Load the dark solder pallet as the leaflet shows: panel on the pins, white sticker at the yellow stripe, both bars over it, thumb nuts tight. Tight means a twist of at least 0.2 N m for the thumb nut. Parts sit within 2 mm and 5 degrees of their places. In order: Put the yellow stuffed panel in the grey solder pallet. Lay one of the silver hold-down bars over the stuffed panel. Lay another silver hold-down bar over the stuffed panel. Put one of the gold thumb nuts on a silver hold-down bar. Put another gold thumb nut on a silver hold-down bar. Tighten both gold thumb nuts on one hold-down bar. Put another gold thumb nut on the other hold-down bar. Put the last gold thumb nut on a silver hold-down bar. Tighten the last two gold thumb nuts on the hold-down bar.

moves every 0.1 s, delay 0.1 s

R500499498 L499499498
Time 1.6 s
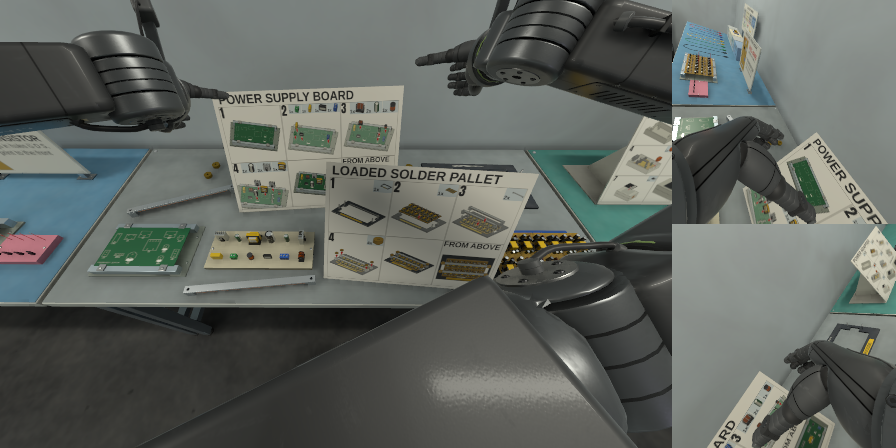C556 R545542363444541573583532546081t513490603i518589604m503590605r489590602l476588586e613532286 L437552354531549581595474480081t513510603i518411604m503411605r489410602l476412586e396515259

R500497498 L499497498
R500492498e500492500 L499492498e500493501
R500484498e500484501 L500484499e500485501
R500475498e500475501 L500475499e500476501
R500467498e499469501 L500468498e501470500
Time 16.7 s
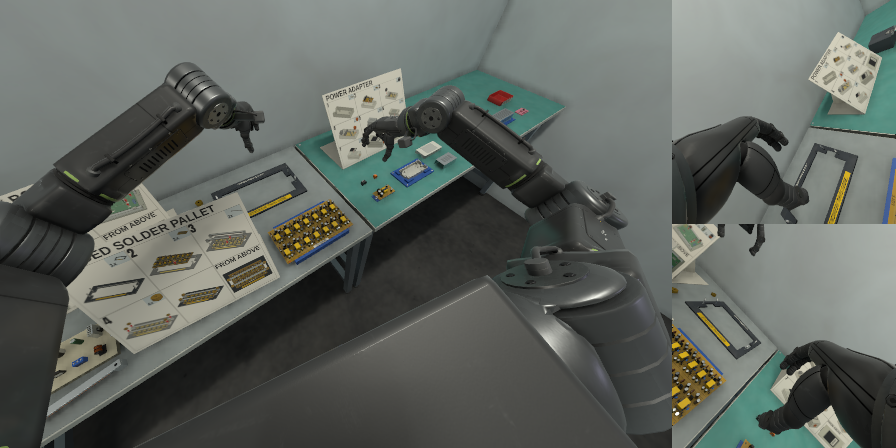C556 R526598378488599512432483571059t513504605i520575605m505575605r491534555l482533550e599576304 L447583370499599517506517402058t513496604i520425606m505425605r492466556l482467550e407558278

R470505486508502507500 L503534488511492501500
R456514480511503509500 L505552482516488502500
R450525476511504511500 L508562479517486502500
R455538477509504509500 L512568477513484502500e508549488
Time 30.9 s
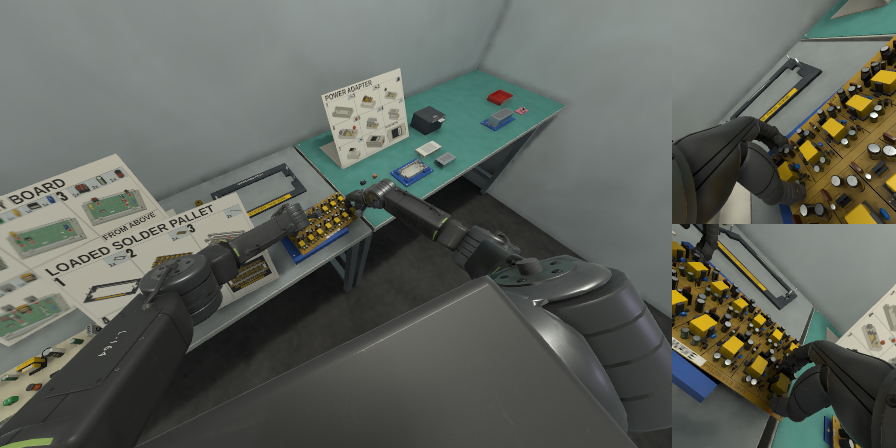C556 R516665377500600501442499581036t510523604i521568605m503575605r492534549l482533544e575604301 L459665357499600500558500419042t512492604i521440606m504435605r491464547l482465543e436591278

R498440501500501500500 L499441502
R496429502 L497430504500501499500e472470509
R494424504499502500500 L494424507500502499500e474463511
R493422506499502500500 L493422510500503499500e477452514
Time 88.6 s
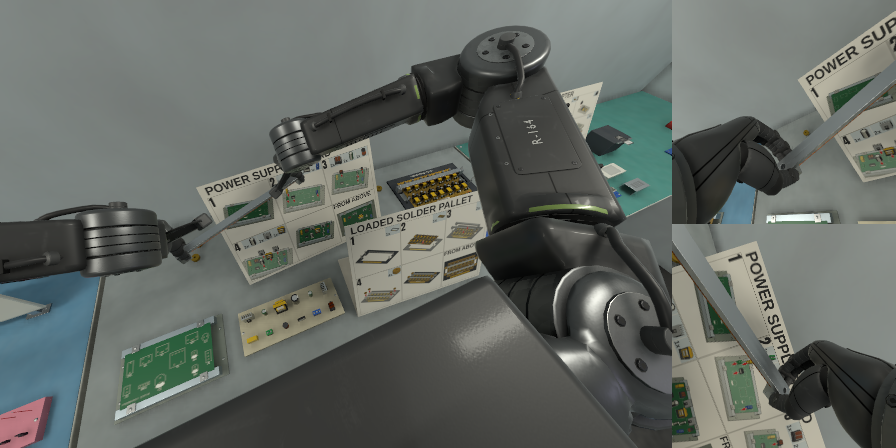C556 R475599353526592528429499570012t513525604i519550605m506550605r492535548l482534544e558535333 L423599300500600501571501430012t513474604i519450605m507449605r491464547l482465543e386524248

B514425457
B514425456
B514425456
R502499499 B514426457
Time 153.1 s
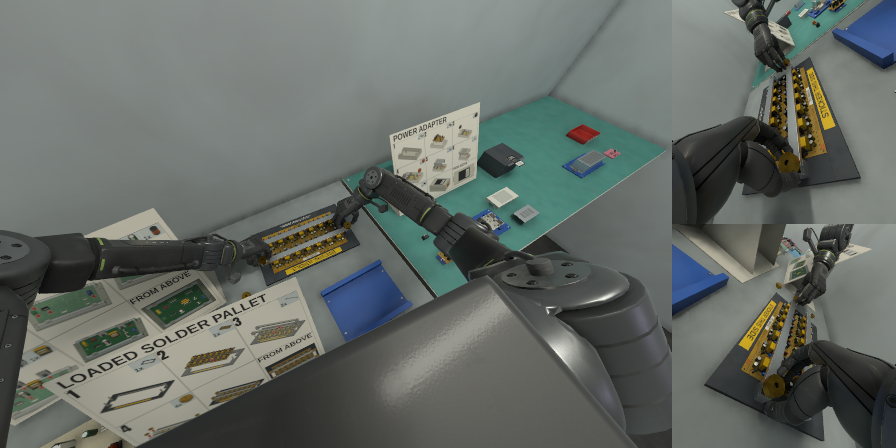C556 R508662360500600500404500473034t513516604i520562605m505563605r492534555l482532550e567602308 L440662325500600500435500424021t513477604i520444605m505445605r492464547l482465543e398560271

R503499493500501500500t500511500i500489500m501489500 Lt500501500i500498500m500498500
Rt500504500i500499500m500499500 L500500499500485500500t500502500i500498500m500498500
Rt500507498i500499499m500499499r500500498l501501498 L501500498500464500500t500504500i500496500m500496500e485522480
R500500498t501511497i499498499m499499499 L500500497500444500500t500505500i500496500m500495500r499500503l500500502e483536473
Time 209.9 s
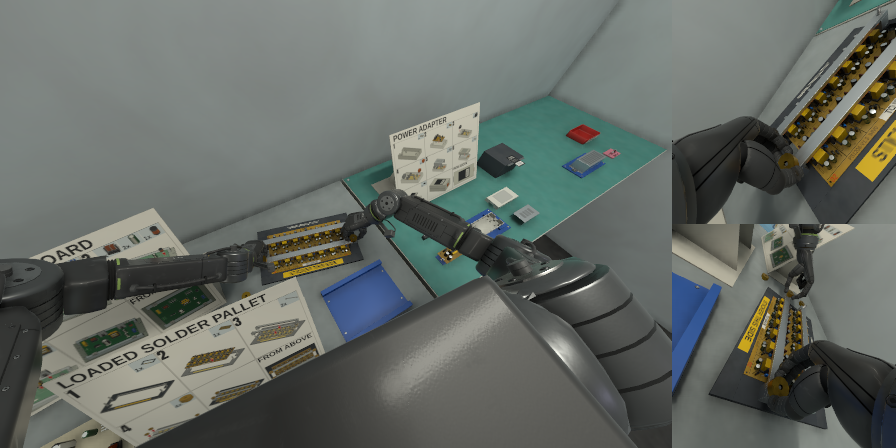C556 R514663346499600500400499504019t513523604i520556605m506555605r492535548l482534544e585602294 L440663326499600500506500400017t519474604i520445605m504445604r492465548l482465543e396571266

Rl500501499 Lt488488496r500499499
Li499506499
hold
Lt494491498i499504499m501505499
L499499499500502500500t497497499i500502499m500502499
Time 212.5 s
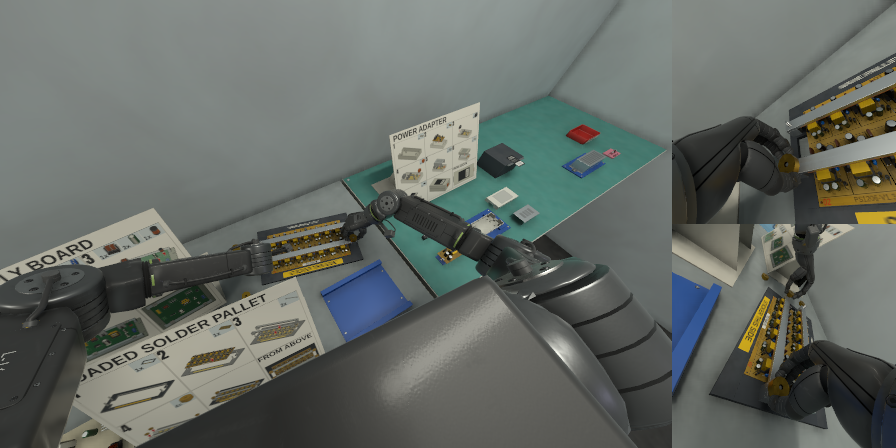C556 R514663347500600500400500504019t512524604i519556605m505554605r491536547l482535543e585602294 L440662327499600500562500422020t512478605i521446606m506445606r492466556l483468550e403580268

Lt503474489i498508496m499511494r500500497l500500498
Lt503474489i499511496m499513494
L499499500501501500500t503473489i499513496m499516494r500500498l500500498
L499499499501507500500i498513496m499516493r500500498l501500498e496494500
L499499499500514500500r500500498
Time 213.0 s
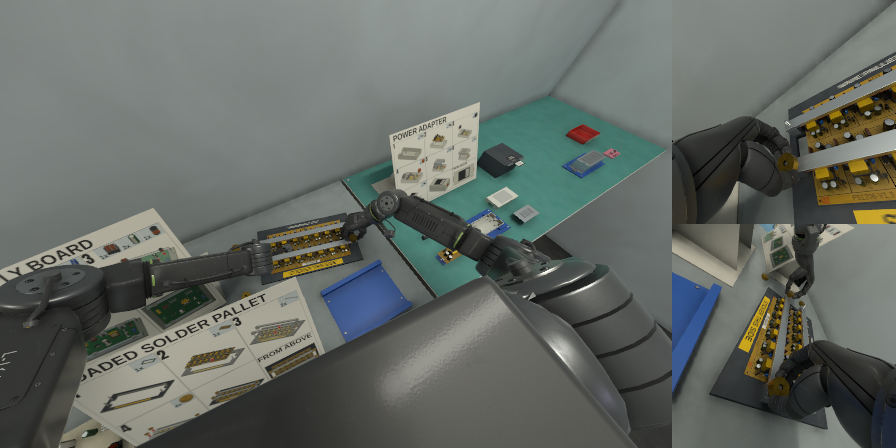C556 R514663347500600500400500504019t512524604i519556605m505554605r491536547l482535543e585602294 L440663327500600500562500421018t513475604i520446604m505444605r492466553l482467547e403580268

L499499499500520500500t503472488r500500498l500499498
L499499498500523500500
L499499498500524499500t501472488m501515494r500500498l500500498
L499499498500524499500e489488496
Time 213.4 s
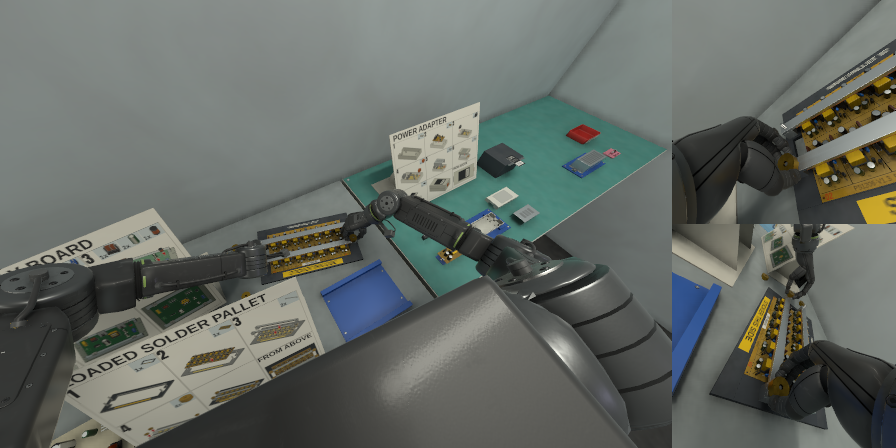C556 R514662347499600500400500504019t512524604i519556605m505554605r491536547l482535543e585602294 L440663327499600500547500412017t515475604i519446605m503446605r492467550l482466545e401577268

L500499499500524499500t498473488m501514494r499499498l500499499
L500499499500524500500
L501499499500524500500t495473488i499514495m501513494
L500499499500524500500
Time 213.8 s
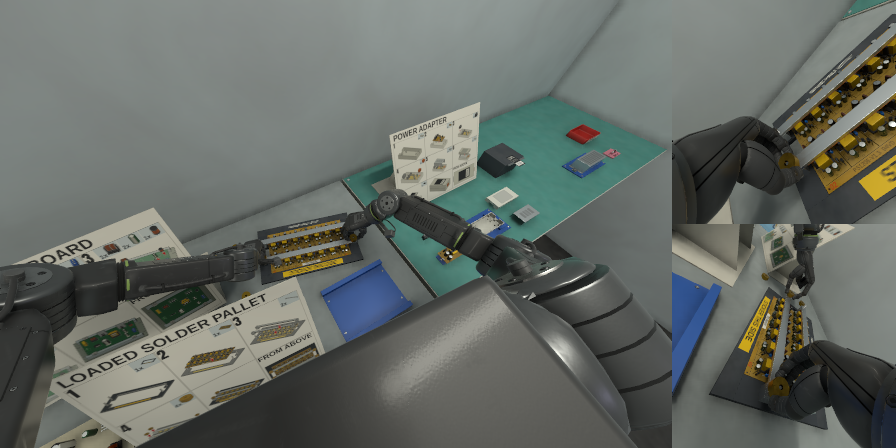C556 R514662347500600500400500504019t512524604i519556605m505554605r491536547l482535543e585602295 L440662327500600500524500403016t519475604i519445605m504447605r492466548l482466544e397573266

L501499498500518500500t491473488m500512494r500499499l500499499
hold
Lt489473488m500511495r500499499
L500499499
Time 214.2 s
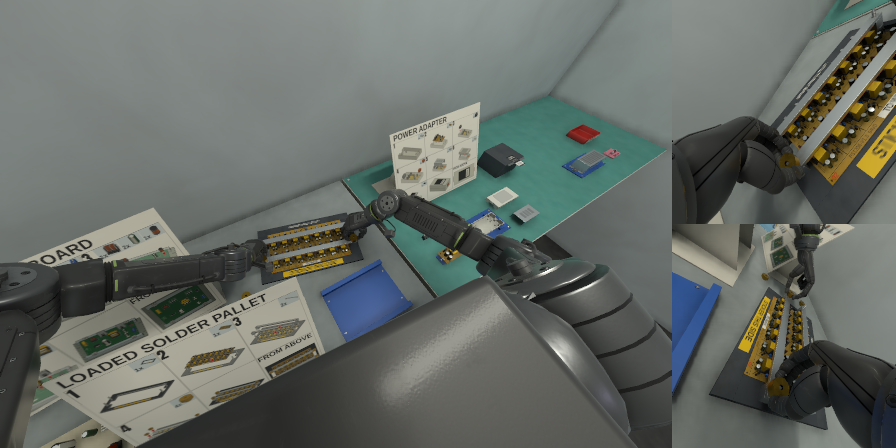C556 R514662346500600500400500504019t512523604i519555605m505554605r491536547l482535543e586602294 L440662327500600500504500400015t520474604i519445605m504447604r491465547l482465543e396571265

Lt488474488m501512495r500499500
hold
Lt492479492i499510497m501509496
Lt496493498i499503499m501504498
L499499499500502500500t501501500i499499500m500500499r500501500
Lt500501500i499498500m500499500
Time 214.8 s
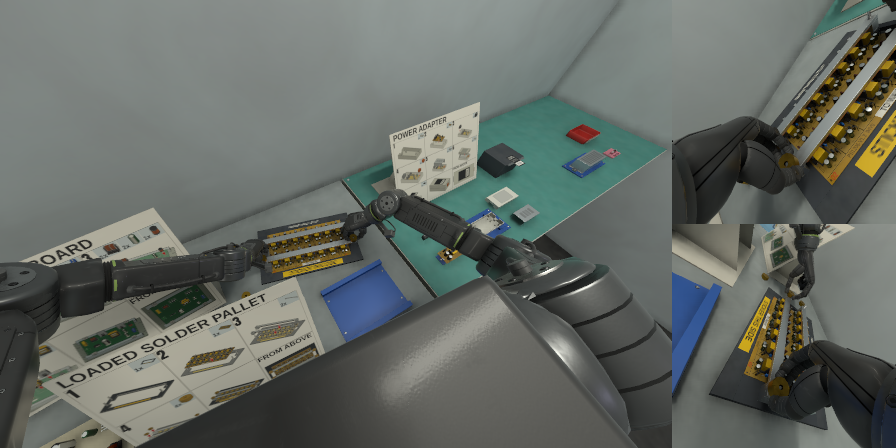C556 R514662347500600500400500504019t512524604i519555605m505554605r491536547l482535543e585602295 L440662327500600500503500400017t520475604i520445605m504446605r492464547l482465543e395571265

L500499498500499500500t499502500i500498500m500499500
L500499498500486500500t499502500i500498500m500498500e504504502
L500500498500472500500t498506500i500495500m500494500r500500501l500501501
L501500498500460500500t495508500i500494500m501492500r500502502
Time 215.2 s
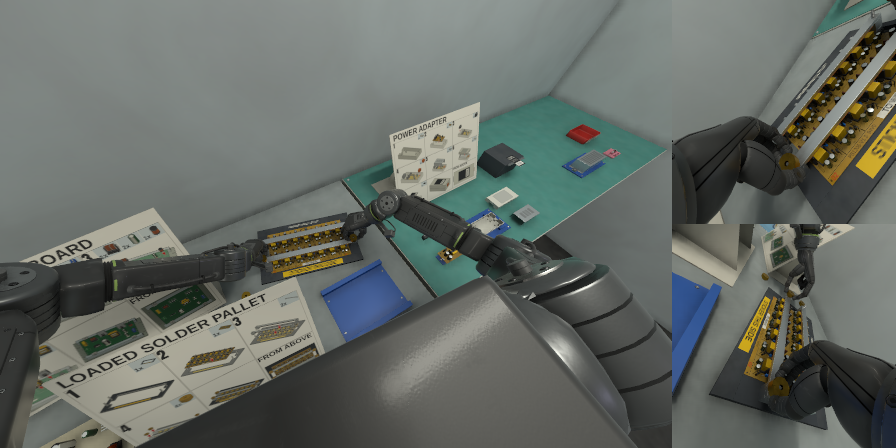C556 R514662347500600500400500504019t512524604i519555605m505554605r491536547l482535543e585602294 L440662327500600500505500400021t521477604i520442605m504444605r492465547l482465543e395571265

L501499498501455500500t494506500i500497500m501495500r500501505l500502504e519520508
L501499498501458500500t495503500m501498500l500501503
L500499499501465500500t497501500r500500503l501501505
L499500499500477501500r500500502
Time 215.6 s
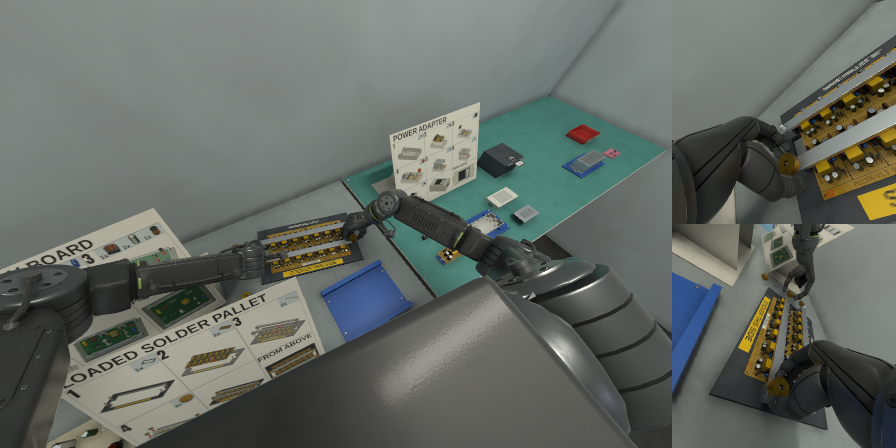C556 R514663347500600500400500504019t512524604i519555605m505554605r491536547l482535543e585602294 L440663327500600500546500411034t515484604i520438605m505437605r492466551l482467546e400577267

Lt499500500r500500502l501500503
hold
Lr500500502l500500501
L500499499
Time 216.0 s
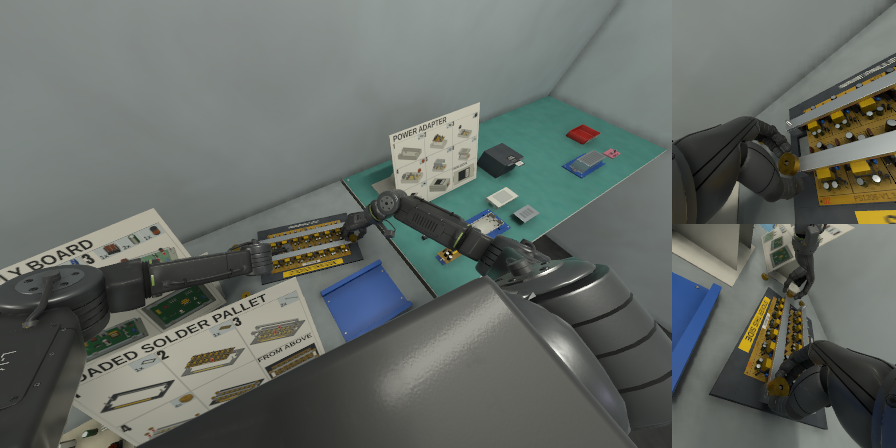C556 R514663347500600500400500504019t512524604i519555605m505554605r491536547l482535543e585602294 L440663327500600500562500422034t513484604i520438605m505437605r492466554l482467550e403580268

hold
Lt499498500i500502500m500502500
Lt499492500i500507500m500508500
L500499500500501500500t499489500i500511500m500511500
Lt500490500i500510500m500510500
Lt501499500i500499500m500500499
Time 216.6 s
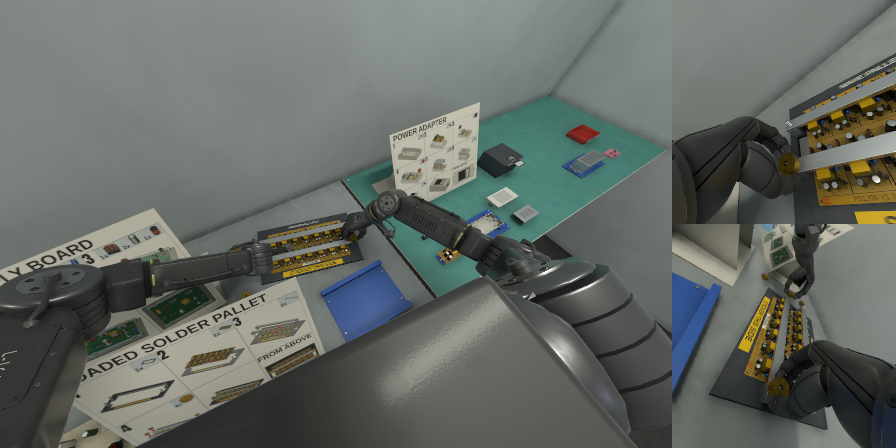C556 R514663347500600500400500504019t512524604i519555605m505554605r491536547l482535543e585602294 L440663327499600500562500422022t512478604i520444605m505443605r492466555l482467550e403580268

Lt502488496i499502498m500504497r500500498l500500498
Lt503476490i498508496m500510494
Lt503473489i498512496m500513494r500500497l501500498
L499499499501501500500t503476491m500514495l501500498
L499499499501507500500t502480493i499510497m500512496r500500498
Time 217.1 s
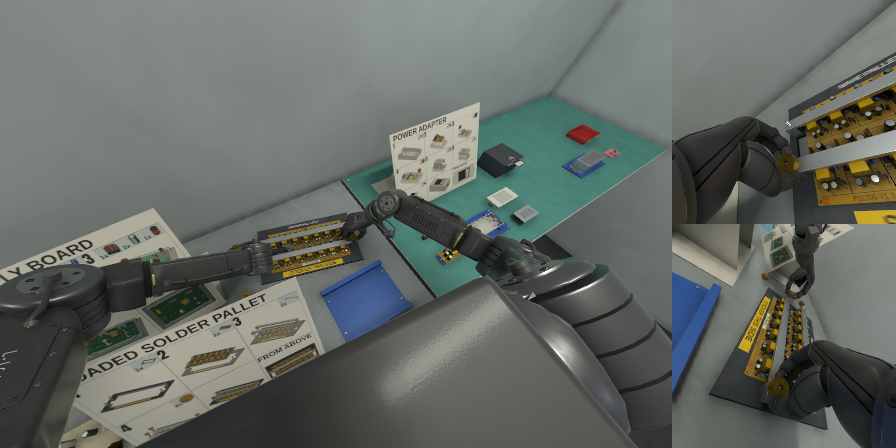C556 R514663347500600500400500504019t512524604i519555605m505554605r491536547l482535543e585602294 L440663327500600500562500421018t513476604i520446604m505444605r492466553l482467548e403579269

L499499499500514500500t502481494i499509498r500500498l500500498
L500499499500520500500t502481493m499511496r500500498l500500498e490490497
L500499499500523499500r500500498
L500499499500524499500
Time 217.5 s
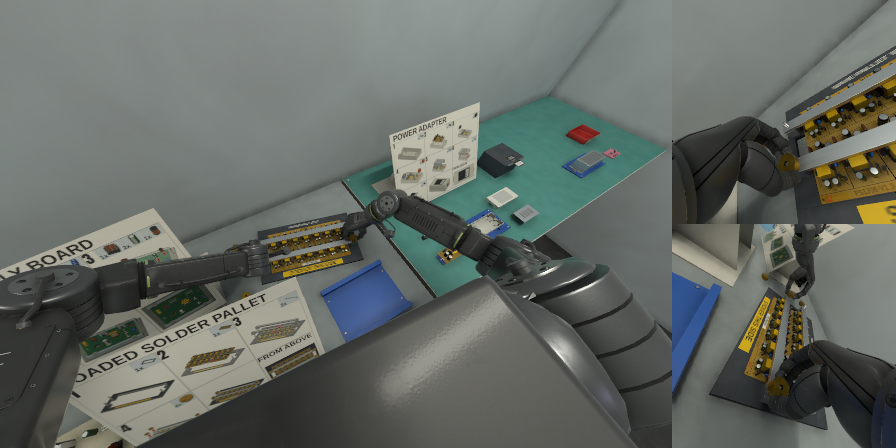C556 R514663347500600500400500504019t512524604i519555605m505554605r491536547l482535543e585602294 L440663327499600500553500415018t514476604i520446605m505445605r492467551l482467546e402578268

L500499499500524499500t499481493r500499498l500499498
L500499499500524500500t498478492i498510497m500511496
L500499499500524500500t497476490i498512496m500512495e491487497
L500499498500524500500t497473488i498514495m500512494r499499499l500499499
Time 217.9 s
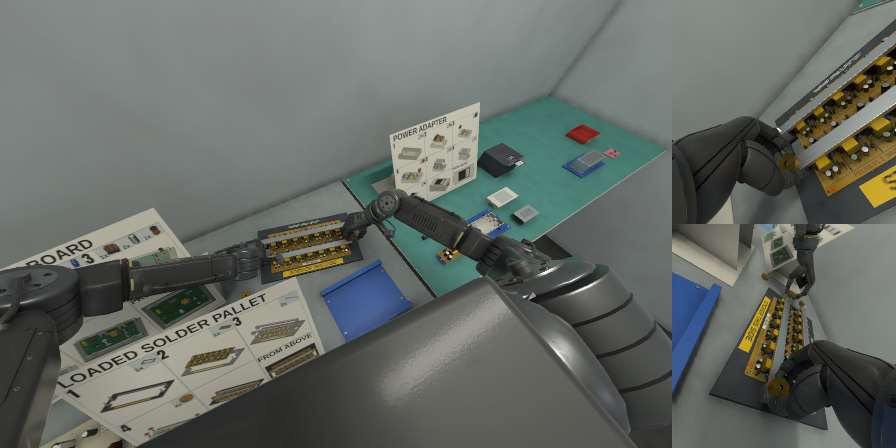C556 R514662347500600500400500504019t512523604i519555605m505554605r491536547l482535543e585602295 L440662327500600500530500405017t517476604i520446605m504446605r492466548l482466544e398575266

L500499498500523500500t496473488
L500499498500518500500t494474489
Lt492474489m501511495r500499499
hold
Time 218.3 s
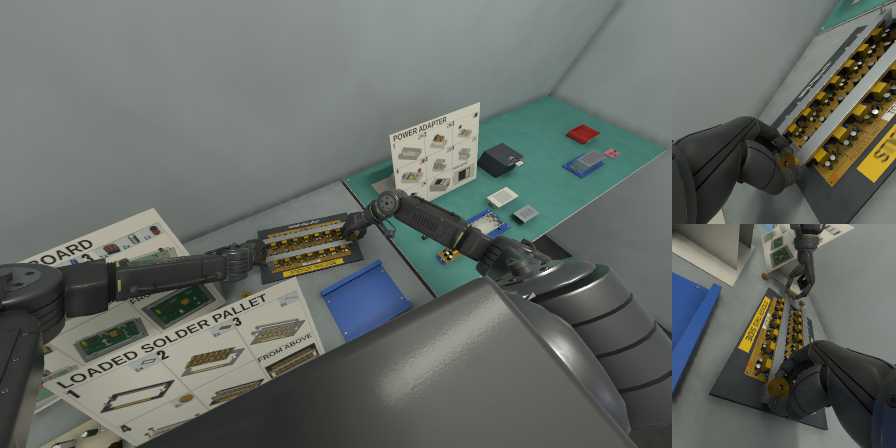C556 R514662346500600500400500504019t512523604i519555605m505554605r491536547l482535543e585602294 L440663327499600500509500400015t520474603i520445605m503447604r491465548l482465543e396572265

Lt490475489
hold
Lt489476489m502513495
R500499500
R499499502500499500500 L500499499500499499500t488476489m501513494
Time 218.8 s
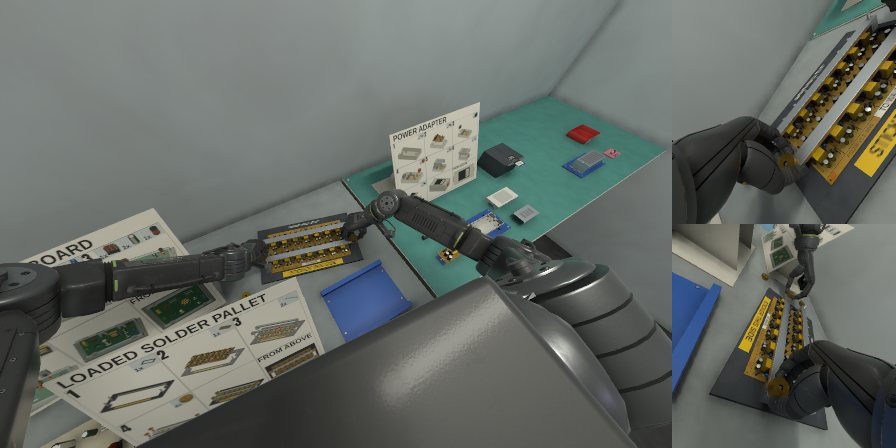C556 R514662346500600500400500504019t512524604i519555605m505554605r491536547l482535543e585602294 L440663327499600500503500400015t519473603i521446605m503446605r491464547l482465543e395571265

R497499506500497500500 L500499498500497499500
R495499512500495500500 L499499498500495499500t487476488
R493499518500492500500 L499499497500493500500
R491499522501491500500 L499499497500492500500t487476489i498512496m501516493
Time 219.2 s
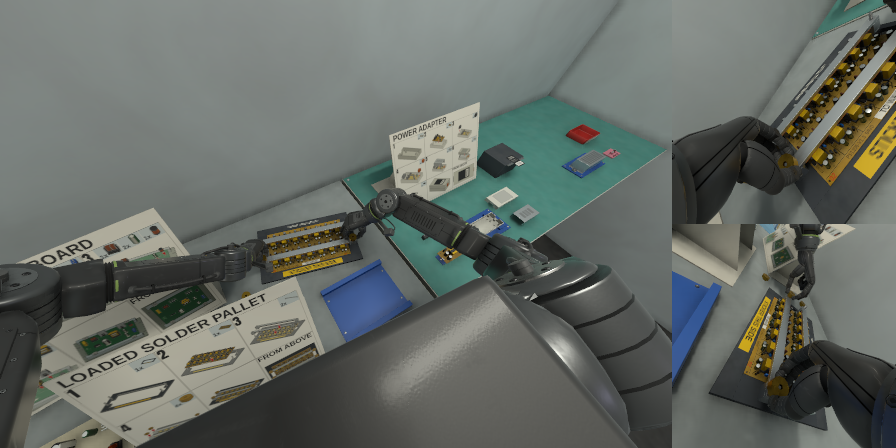C556 R513663348500600500400500501018t513524604i520556605m505554604r491536547l482535543e584602296 L440662327500600500506500400015t518473603i521447605m503445605r491464547l482465543e395572265

R490499524501490500500 L500499496500491500500
R490499524501490500500t498516495m501493497 L500499496500490500500e503503502
R490499522500490500500 L500499496500491500500e504502503
R492498519500491500500 L500500497500492500500
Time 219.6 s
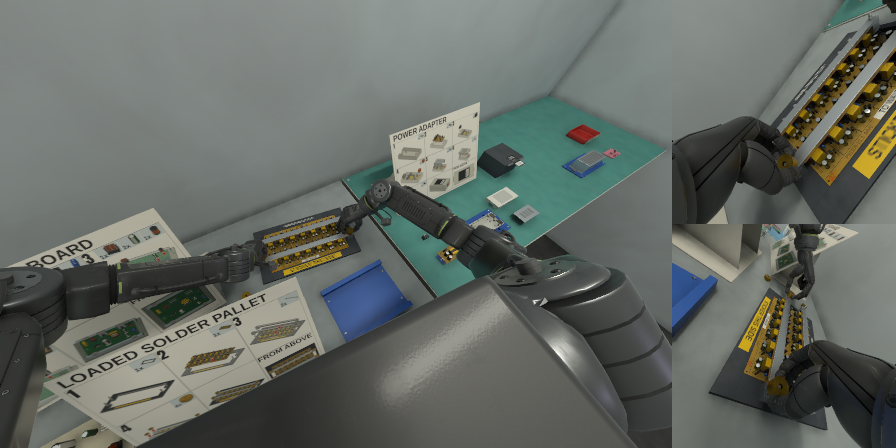C556 R510663355499600500400499491018t513524604i520556605m505554604r491536547l482535543e576603301 L440662326500600500516500401015t516473604i521448605m503444605r491464547l482465543e396573265

R493498515500493500500 L500500498500494500500
R496499510501495499500
Lm502517492
hold
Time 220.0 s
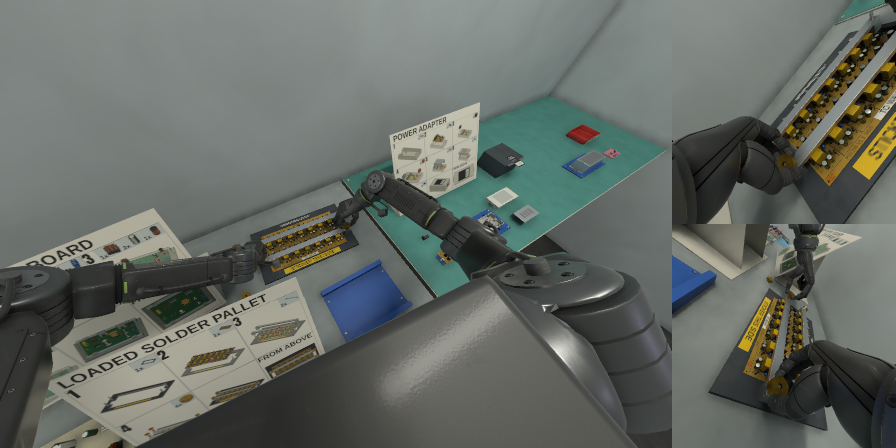C556 R508663360499600499401499483018t513524604i520556605m506554604r491536547l482535543e569602306 L440663326500600501524501403015t516473604i521448605m503444605r491464547l482465543e397574265

Lm502516493
hold
hold
Rt499508498i499495499m500496499 Lt495488496i499505498m500509497
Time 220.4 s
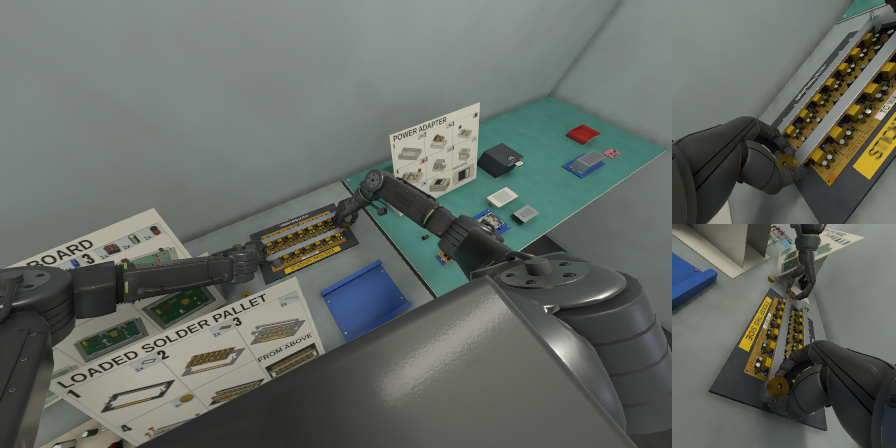C556 R508663361500600500402500482018t513524604i520556605m506554604r491536547l482535543e569602307 L440663326500600501524501403015t516473604i521448605m506442606r491464547l482465543e397574266

Rt500499500i500499500m500499500 Lt504501500i501496501m498501500
R501499499t500498500i500499500m500499500 Lt504502500i501495501m498500500
Rt500497500i500500499m500500499 L498499498t503503500i501495501m499500500
Rt500497500i499501499m500501499 Lt501503500i500496500m499499499
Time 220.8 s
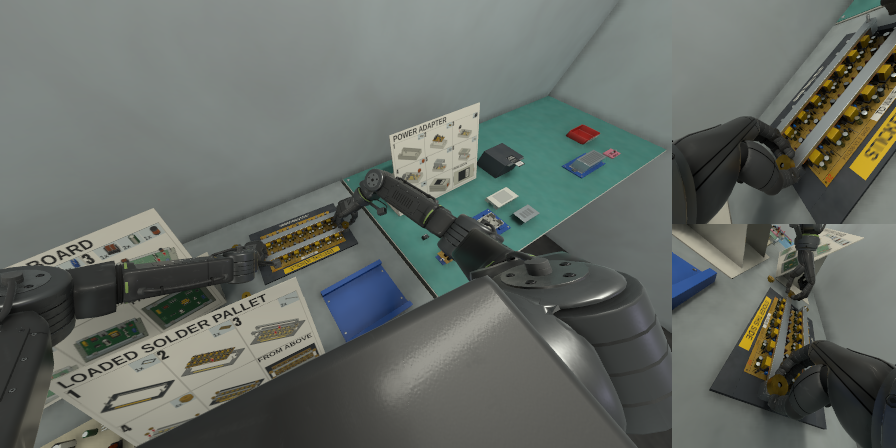C556 R508663361500600500402500482021t513524604i520559606m506556605r491536547l482535543e569602307 L441663326500600501524500403017t515474604i521448604m506441606r491464547l482465543e397574266

Rt500496500i499502499m500502499 L500499498t500503500i500496500m499499499
Rt500494500i500505500m500506500r500498502l500499503 Lt499508500i500492500m499494499r500500502l500500502
Rm499506500r500498503 Lt498507501i499493501r500501503l500501503
Ri500502501m499504501r500499505l500498505 Lt498506501m500497500r500501506l500502505
